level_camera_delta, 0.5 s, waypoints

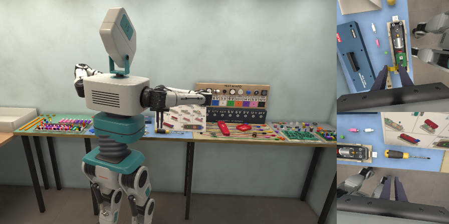R -45 613 1335, 0 100 0, 99 0 -10, 12. L -326 610 1466, -1 100 0, -3 0 -100, 36. Base. Camera 712, 1 35 94, 100 -2 0

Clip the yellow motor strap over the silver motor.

R500500500500500500500 L579518460500501499464 B500500500
